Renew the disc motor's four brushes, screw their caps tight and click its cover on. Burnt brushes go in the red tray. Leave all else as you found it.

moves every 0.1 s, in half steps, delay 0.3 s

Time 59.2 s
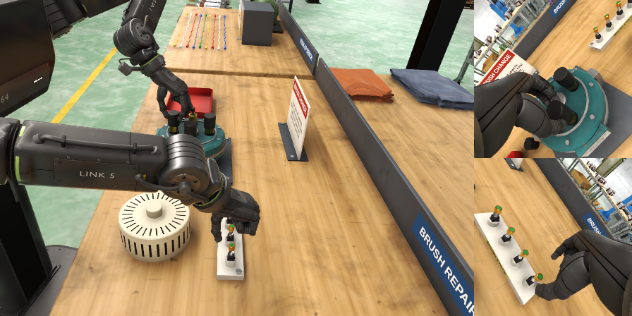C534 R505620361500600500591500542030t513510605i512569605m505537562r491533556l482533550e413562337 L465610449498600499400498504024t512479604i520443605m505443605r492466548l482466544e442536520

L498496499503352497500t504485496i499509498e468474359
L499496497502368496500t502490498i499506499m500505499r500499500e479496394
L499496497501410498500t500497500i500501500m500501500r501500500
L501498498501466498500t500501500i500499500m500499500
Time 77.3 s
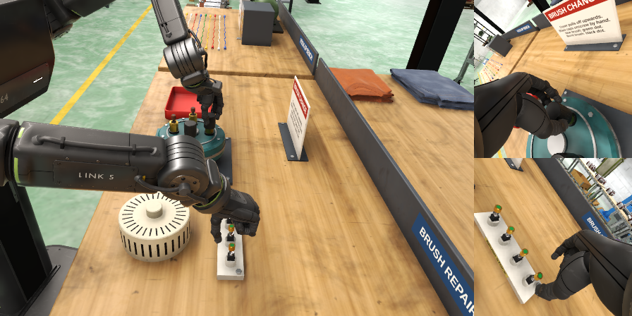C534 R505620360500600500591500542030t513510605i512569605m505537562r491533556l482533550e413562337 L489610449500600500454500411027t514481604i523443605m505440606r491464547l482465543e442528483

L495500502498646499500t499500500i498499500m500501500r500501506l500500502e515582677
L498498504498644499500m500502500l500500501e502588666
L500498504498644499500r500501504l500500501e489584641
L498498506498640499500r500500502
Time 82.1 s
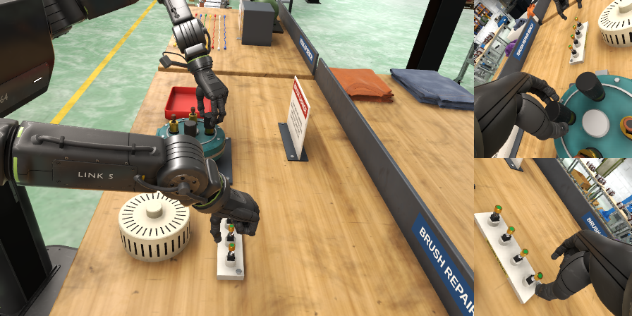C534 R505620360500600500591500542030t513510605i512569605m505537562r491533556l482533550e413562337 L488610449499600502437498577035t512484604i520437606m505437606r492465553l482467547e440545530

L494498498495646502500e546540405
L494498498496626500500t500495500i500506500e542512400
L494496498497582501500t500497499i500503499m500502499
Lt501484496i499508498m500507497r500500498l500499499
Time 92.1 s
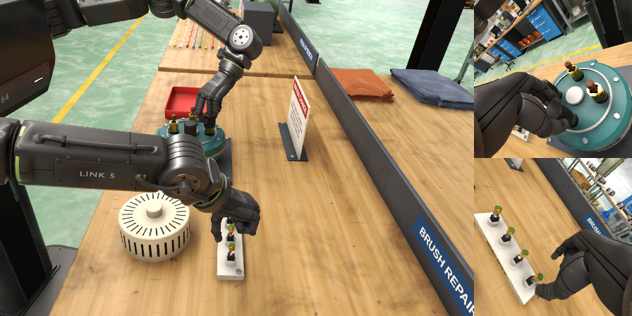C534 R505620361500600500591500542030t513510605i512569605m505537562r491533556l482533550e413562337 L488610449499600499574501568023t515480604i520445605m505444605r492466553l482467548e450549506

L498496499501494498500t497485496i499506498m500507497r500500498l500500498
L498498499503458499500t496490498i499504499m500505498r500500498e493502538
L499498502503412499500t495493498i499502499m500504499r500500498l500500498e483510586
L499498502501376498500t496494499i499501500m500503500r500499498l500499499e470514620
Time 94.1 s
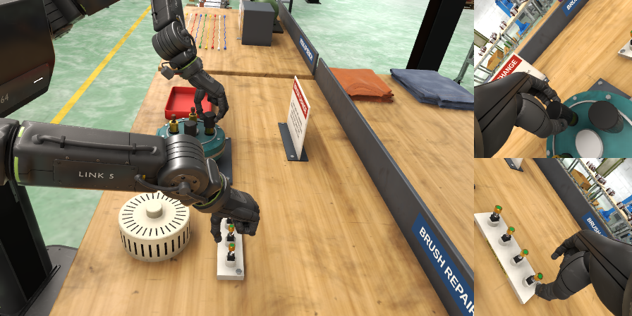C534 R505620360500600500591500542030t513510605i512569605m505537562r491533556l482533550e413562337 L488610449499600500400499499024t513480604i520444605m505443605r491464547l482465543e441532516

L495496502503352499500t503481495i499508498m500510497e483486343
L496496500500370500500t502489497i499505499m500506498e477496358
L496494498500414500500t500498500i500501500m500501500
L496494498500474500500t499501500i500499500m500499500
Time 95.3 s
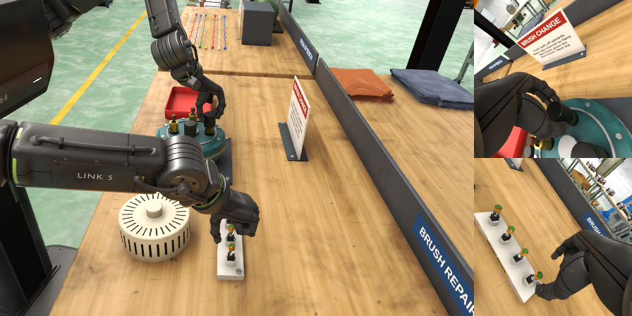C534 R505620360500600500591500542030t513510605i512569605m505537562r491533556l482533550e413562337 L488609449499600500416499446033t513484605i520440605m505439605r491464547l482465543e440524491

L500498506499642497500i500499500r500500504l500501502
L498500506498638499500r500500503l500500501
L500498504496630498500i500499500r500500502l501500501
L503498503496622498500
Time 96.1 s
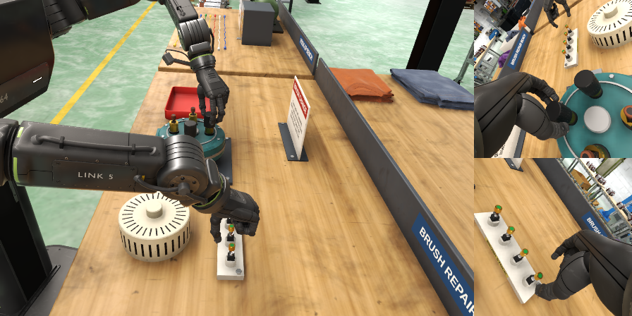C534 R505620360500600500591500542030t513510605i512569605m505537562r491533556l482533550e413562337 L488609449500600502447498585036t513485604i520437605m505436605r491465554l482467547e440544531

L494498498493628501500t500495500i500505500m500505500e543544418
L494498498496600500500
L496498498498576499500t500495500i500505500m500505500e525502430
L496500498500562500500t500496500i500505500m500505500e517466427
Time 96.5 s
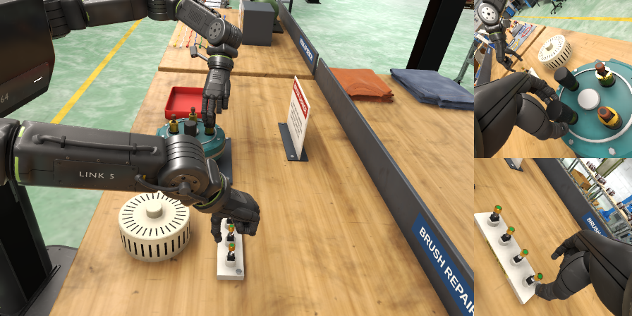C534 R505620360500600500591500542030t513510605i512569605m505537562r491533556l482533550e413562337 L488609450500600502522499598035t512484605i520437605m505437605r491466555l482467549e445557527

L494500498500558500500t500501500i500505500m500505500e513420408
L498498499501546498500t500495499i500502500m500502500e504408408
L501494503t500482496i499504499m500504498r500500498l500500499
L503496503502484496500t501472491i499509496m500507496l500500498
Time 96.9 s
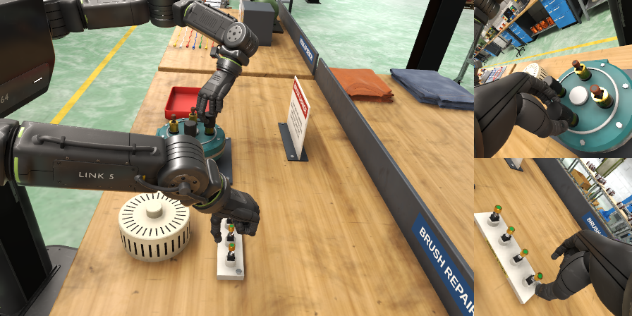C534 R505620360500600500591500542030t513510605i512569605m505537562r491533556l482533550e412562337 L488610449499600499563501578026t513482605i520443605m505443605r492466556l482467550e450559516

L500498504503432499500t500471490i498512496m500510496r500500497e485496561
L498496504503390499500t500472489i498514495m499512495l501500498e474512608
L497496503501366498500t501473490r500500498l501500498e465520624
L499496502499356497500r500500498e458498606
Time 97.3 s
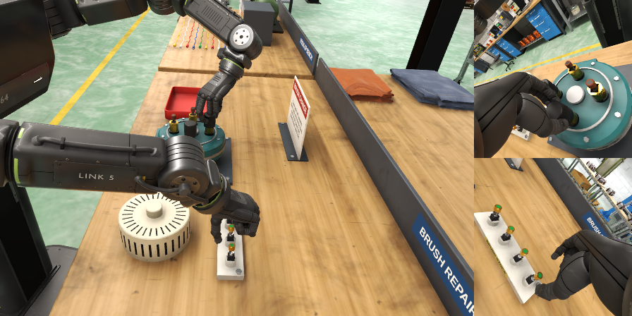C534 R505620360500600500591500542030t513510605i512569605m505537562r491533556l482533550e413562337 L488610449500600499573501569024t515480605i520444605m505444605r492466554l482467549e450547506

L500494500497354497500m500513495r500500498l500500498e455460570
L499494497496364498500
L499494497494384498500i497515495r500500498l500500498
L498496499496404498500e468378437
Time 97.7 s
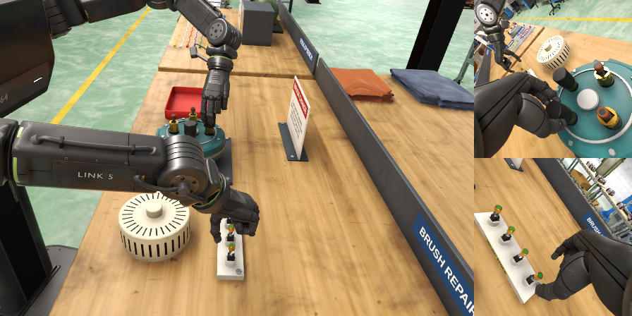C534 R505620360500600500591500542030t513510605i512569605m505537562r491533556l482533550e412562337 L488610449500600502514498599023t512478604i520444605m504443605r492466552l483467546e445548524

L497496501498414499500e476402434
L497496501500412500500r500499498l500499499e487442449
L497496501500406500500e505492478
L497496501499398497500e521528491
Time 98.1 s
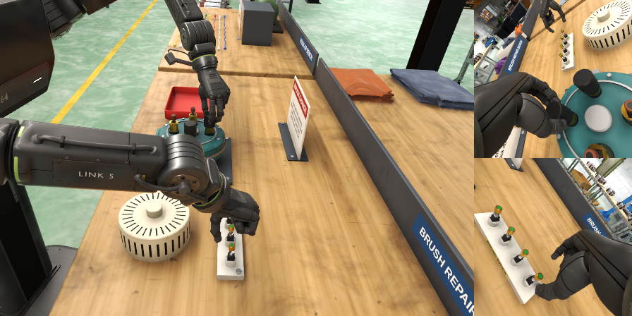C534 R505620360500600500591500542030t513510605i512569605m505537562r491533556l482533550e413562337 L488610449500600500441500581023t512479604i520445605m505444605r492467550l482467544e438532523

L499494502499382497500e538554488
L499494502499368497500e545556460
L499494502499358497500e538528419
L497492501501354498500e518482373
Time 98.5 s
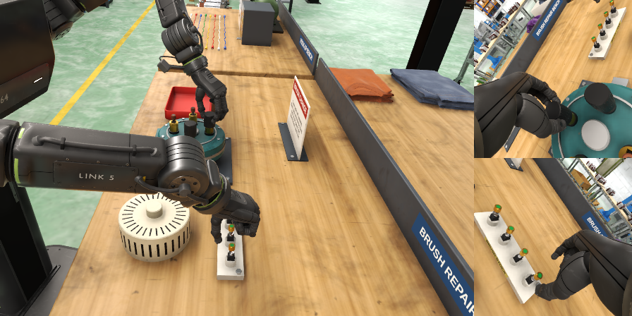C534 R505620360500600500591500542030t513510605i512569605m505537562r491533556l482533550e413562337 L488610449499600501408499539023t511479604i520444605m504444605r492466548l482466543e437527518

L496490500503354499500t504473490r500499499l500499499e497452341
L497488501503354499500e490462342
L495488502503354499500e482478345
L495492502500364500500e475492353
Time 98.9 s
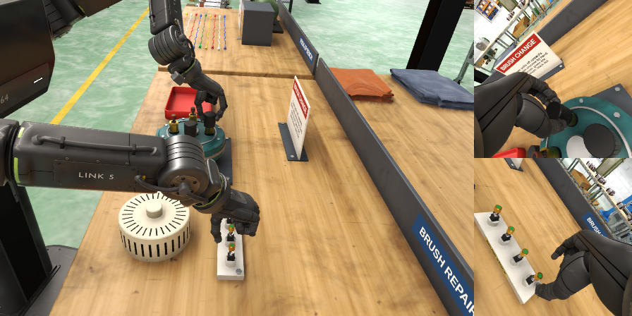C534 R505620360500600500591500542030t513510605i512569605m505537562r491533556l482533550e413562337 L488610449499600499408499462023t512479604i520445605m505444605r492466548l482466543e443532508

L496494498498404499500e476496390
L497494497
hold
L497498503500496500500
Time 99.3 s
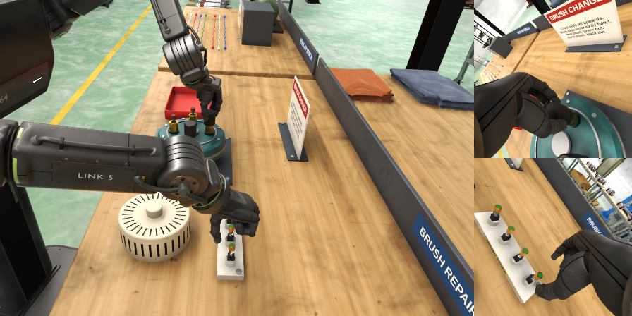C534 R505620360500600500591500542030t513510605i512569605m505537562r491533556l482533550e413562337 L488608450500600500456500410023t512479604i520445605m504444605r492465547l482465542e441526483

hold
hold
L497486501500506500500
L497466501500516500500
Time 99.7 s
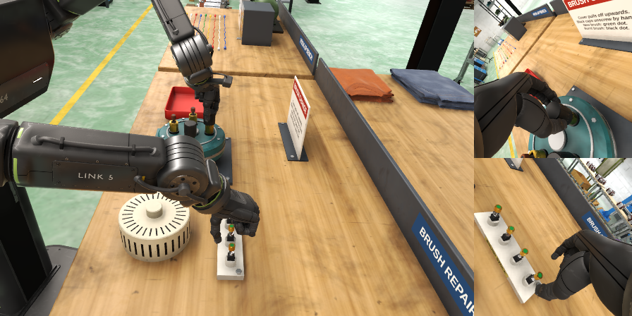C534 R505620360500600500591500542030t513510605i512569605m505537562r491533556l482533550e413562337 L488608449500600500477500403023t512479604i520445605m504444605r492465547l482465542e439525475

L500444506500528500500
L503430514500540500500
L515434532500548500500
L531454556500552500500
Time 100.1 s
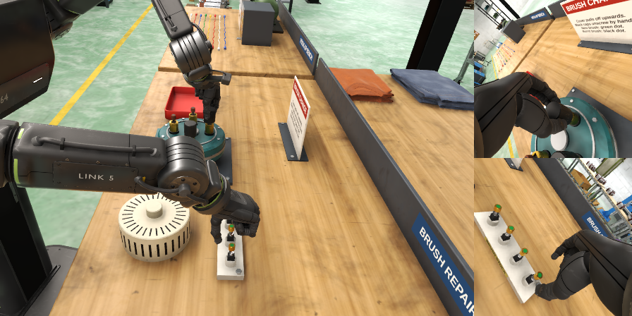C534 R505620360500600500591500542030t513510605i512569605m505537562r491533556l482533550e413562337 L488605449500600500472500404023t512479604i520445605m504444605r492465547l482465542e438524476

L551476584500558500500e504492606
L567492608500566500500e512514637
L575504622500574500500e519544673
L574516629500582500500e517578692
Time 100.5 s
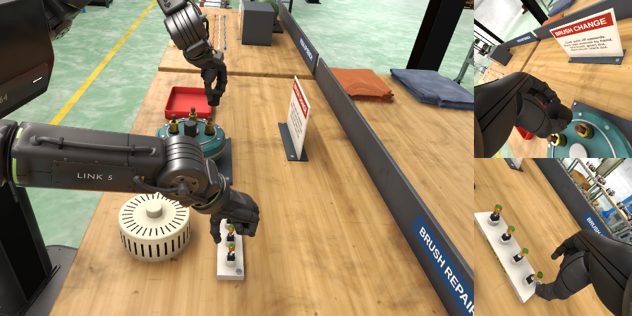C534 R505620360500600500591500542030t513510605i512569605m505537562r491533556l482533550e413562337 L490596453500600500451500413023t512479604i520445605m504444605r492465547l482465542e434517484

L570536623500586500500e511608691
L564562611501592498500e502630672
L551590591499592497500e495640641
L537616567499592497500e490644611
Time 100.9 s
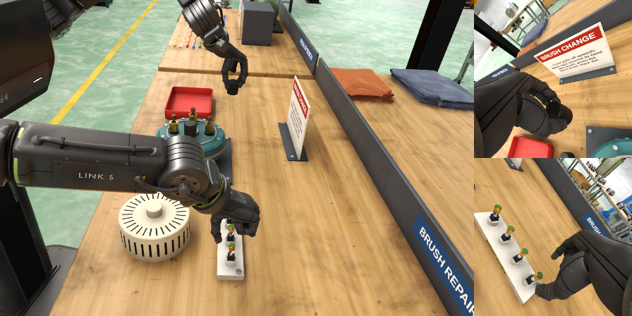C534 R505620360500600500591500542030t513510605i512569605m505537562r491533556l482533550e413562337 L504596473499600500416499445023t512479604i520445605m504444605r492465547l482465542e437522510

L523632544499586497500e492634577
L510640524499580497500
L502626512499566497500
L498602504499550497500
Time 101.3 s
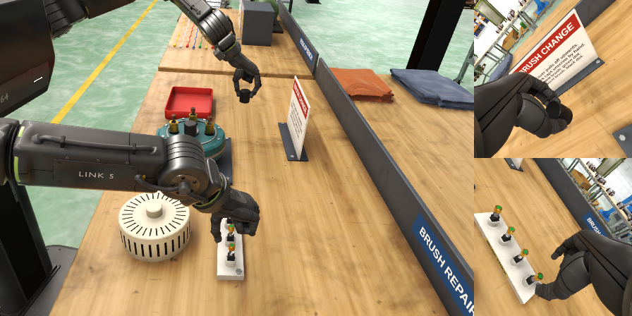C534 R505620360500600500591500542030t513510605i512569605m505537562r491533556l482533550e413562337 L512611487499600500400499495023t512479604i520445605m504444605r492465547l482465542e436543535

L497572501499532497500
L496550498t503474491i498513496m500512495r499499500
L496532498t501487497i499506498m500506498r500499500
Lt500501500i501500500m500500501r500501500
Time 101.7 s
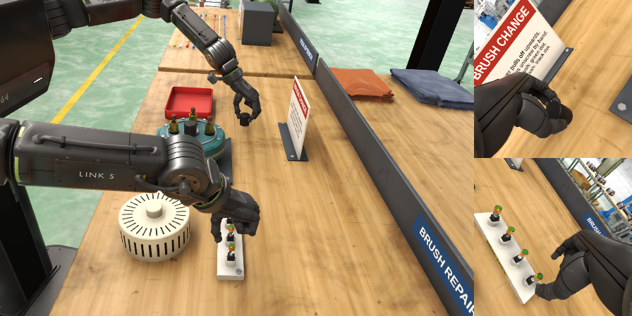C534 R505620360500600500591500542030t513510605i512569605m505537562r491533556l482533550e413562337 L513631490500600500405499531023t512479604i520445605m504444605r492465547l482465542e436558541

Li500499500m500499500r500501500
Lt500501500i500498500m500498500
Lt500501500i499498500m500498499
Lt500503500i500497500m500497500
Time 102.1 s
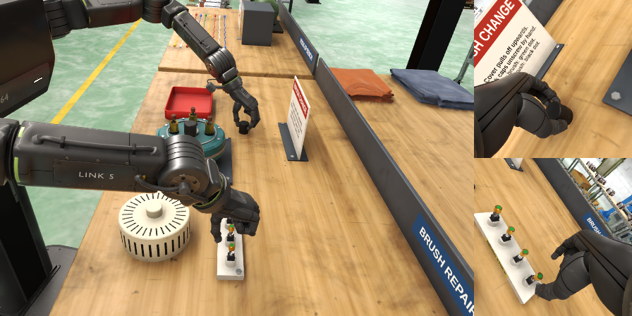C534 R505620360500600500591500542030t513510605i512569605m505537562r491533556l482533550e413562337 L513636490500600500407500536025t512481605i520444605m504443606r492464547l482465542e437562541

Lt500507500i500492500m500493500r500501502l500500502
Lt500505500i500494500m501494500r500501505l500501502
Li500496500r500501504l501502505
Ll500501503
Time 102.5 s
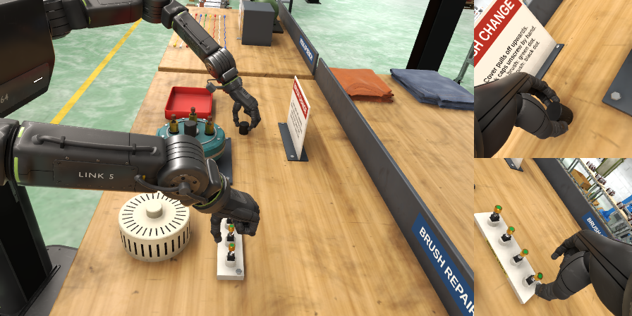C534 R505620360500600500591500542030t513510605i512569605m505537562r491533556l482533550e413562337 L513637490500600500407500536031t512483605i520440605m504440605r492465547l482465542e437562541

L498492499500502500500r500500502l501502503
L498472499500512500500l500501502
L498444499500524500500r500500502
L496406498500542500500t500499500r500500502l500500501
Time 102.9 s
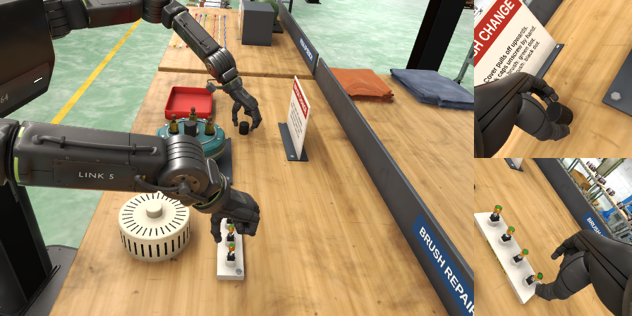C534 R505620360500600500591500542030t513510605i512569605m505537562r491533556l482533550e413562337 L513637490500600500407500536040t512488605i520435605m505435605r492466552l482467547e437562541

L492376492500558500500l500500501
L482354480500576500500
L469350459500588500500r500500501l500500501
L449364431499598502500
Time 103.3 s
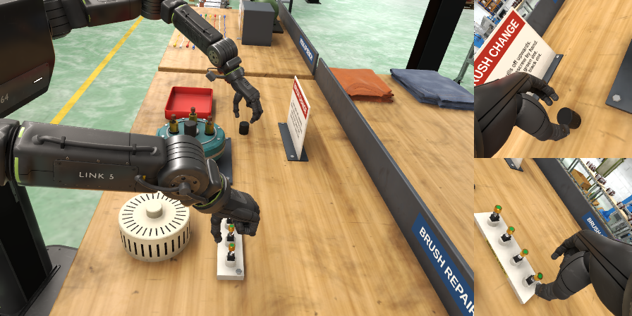C534 R505620360500600500591500542030t513510605i512569605m505537562r491533556l482533550e413562337 L513627489500600500413500549040t512487605i520435605m505435605r492467554l482468549e435560542

L433388407499602502500e526482463
L418422385497598501500e532482455
L408452373497592501500e538484445
L402476366499584502500
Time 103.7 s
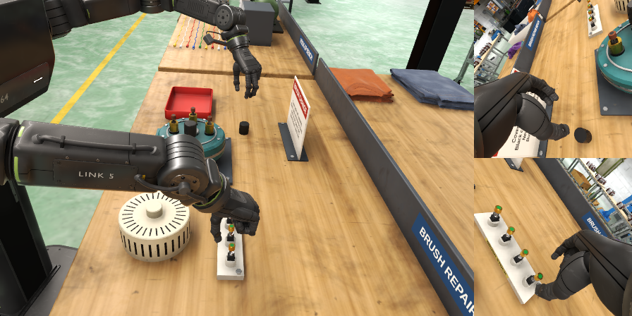C534 R505620360500600500591500542030t513510605i512569605m505537562r491533556l482533550e413562337 L508604482500600501447499585040t512487605i520435605m505435605r492467555l482468550e434557543

L398490364499580502500
L400498365499576502500
L406506372499572502500e544506415
L421524393500568500500e543512414
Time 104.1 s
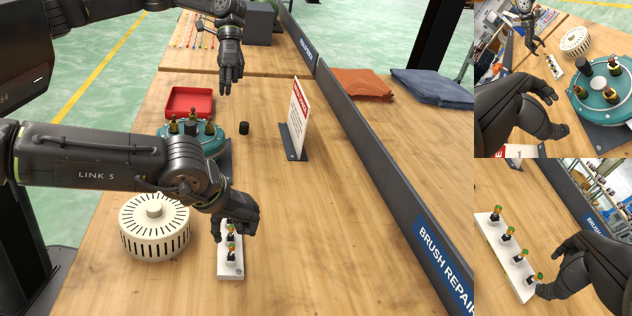C534 R505620360500600500591500542030t513510605i512569605m505537562r491533556l482533550e413562337 L496596465501600500490500600040t512487605i520435605m505435605r492467555l482468550e439554536

L440544421500562500500
L463564454500554500500
L480572481499542502500
L493562497499526502500
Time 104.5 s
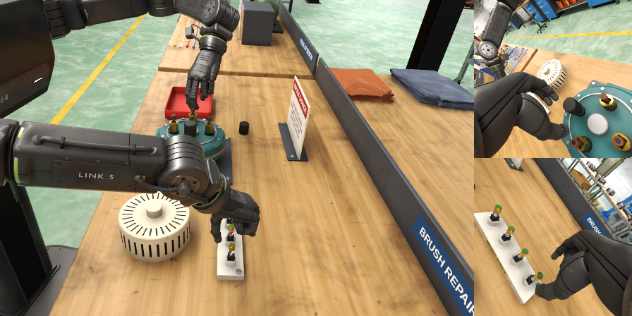C534 R505620360500600500591500542030t513510605i512569605m505537562r491533556l482533550e413562337 L481596443500600500532500595040t512487605i520435605m505435605r492467555l482468550e446554523

L497546501t500496500i500503500m500503500
L497526501t500494500i500505500m500505500
Lm500505500
L497502501t500495500i500505500m500505500
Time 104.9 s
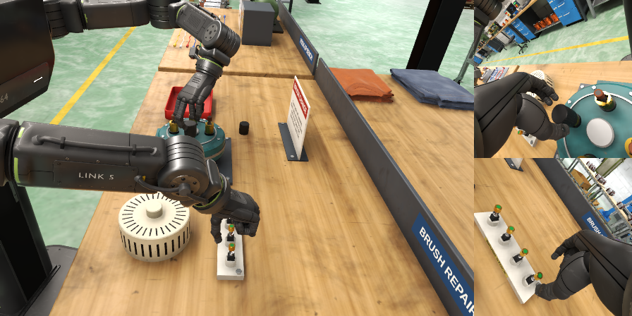C534 R505620360500600500591500542030t513510605i512569605m505537562r491533556l482533550e413562337 L477608437500600500557500582040t512487605i520435605m505435605r492467555l482468550e450561516

Lt500495500i500505500m500505500
Lt500500499i500505500m500505500
Li500505500m500505500
Lt501489497i500504499m500504498l501499500
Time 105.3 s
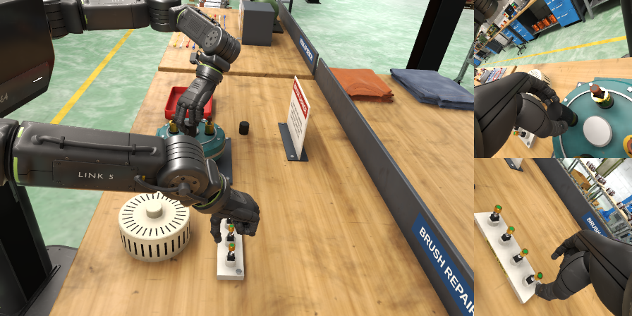C534 R505620360500600500591500542030t513510605i512569605m505537562r491533556l482533550e413562337 L477610437500600500557500582028t512482605i520441605m505441605r492467555l482468550e450563515

Lt503473492i499510497m499510496r500500498l501499498
L498500504500496500500t505462484i498516494m499515492
L497498501500490500500t505462483i497517493m499516492r500500497
L496498500500480500500i497518493m500517492l500500498e495488513
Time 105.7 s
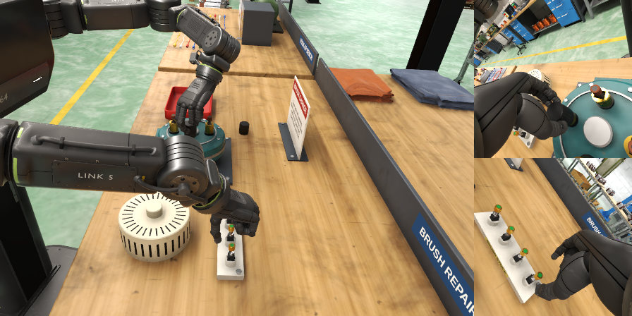C534 R505620360500600500591500542030t513510605i512569605m505537562r491533556l482533550e413562337 L477610437500600500557500582025t512481604i520444605m505444605r492467555l482467550e450563515

L496498498500468500500r500500498
L498498499500450500500r500500498l500500498
L498498499501434498500r500500498l500500498
L498498499501410498500
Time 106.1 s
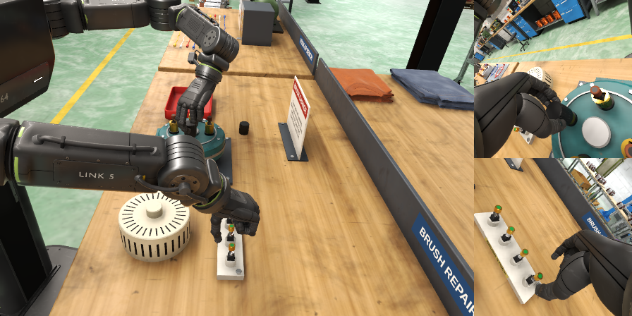C534 R505620360500600500591500542030t513510605i512569605m505537562r491533556l482533550e413562337 L477610438500600500553500585022t511479604i520444605m504444605r492467552l482467547e450562516

L498498499499390497500t511463483m498518492r500500498l500499498e473444543
L501498498498376499500
L501498498498374499500t516463483m498520491r500499498
L500498500497374501500e487436490
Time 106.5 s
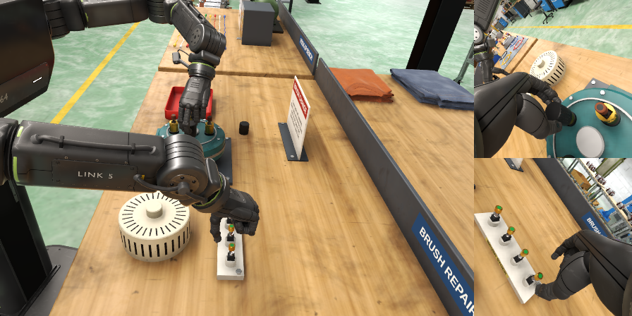C534 R505620360500600500591500542030t513510605i512569605m505537562r491533556l482533550e413562337 L477611437500600501514499599021t504478603i521446605m507443605r492467550l482467545e447558523

L498498499498370499500m500518492l500499499
L496498498496362498500
L497498497497356497500
L498498495497354497500t507463482i497519493r500499499e523468393
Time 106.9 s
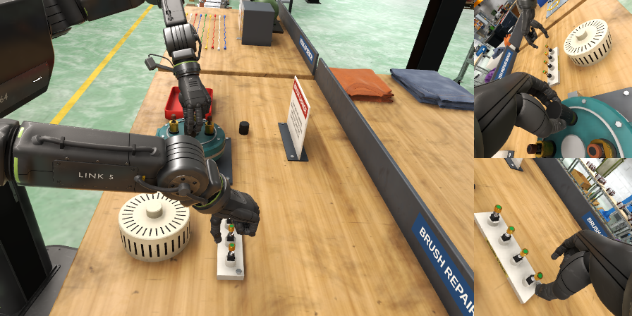C534 R505620360500600500591500542030t513510605i512569605m505537562r491533556l482533550e413562337 L477610437500600502454498589022t512479604i520445605m504444605r492466548l482466544e443546525

L498498495499354497500e510434357
L498498495503354499500e489408330
L499498497503352497500e473414322
L499498497503352497500t508463482r499499500e461434323
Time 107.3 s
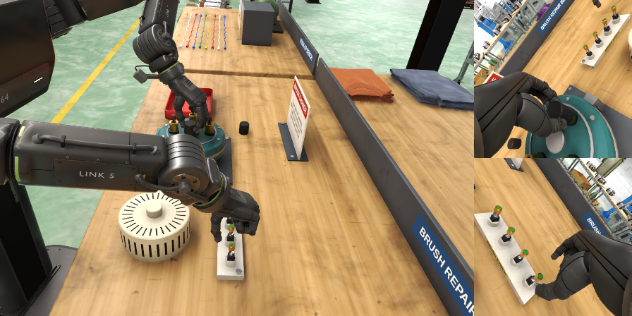C534 R505620361500600500591500542030t513510605i512569605m505537562r491533556l482533550e413562337 L477610438498600499402499519022t512479604i520444605m505444605r492465547l482465543e445542516

L501498498503352497500e461466339
L501498498503366499500t506474491i498513496m499512495r500499500e463484361
L499498497500408500500t501494499i500503499m500503499r501500500
L499498497500452500500t500501500i500499500m500499500r501501500
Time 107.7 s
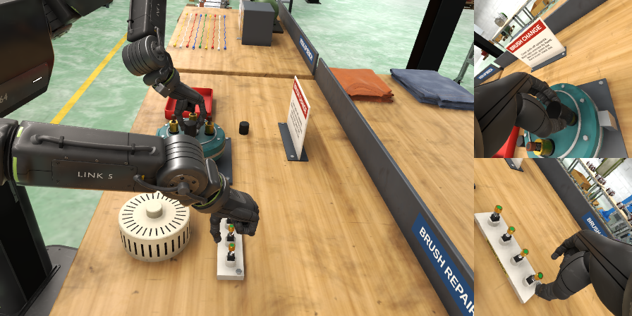C534 R505620360500600500591500542030t513510605i512569605m505537562r491533556l482533550e413562337 L477610437499600499420499440022t512479604i520444605m505444605r492465547l482465543e443528489

Lt501501500i500499500m501499500r500501500
L498498499500510500500t502502500i500498500m501499500
L496500500500556500500t501502500i500497500m500499500e502490531
L496498500500600500500t501506499i500494500m500495499r500500501l500500501
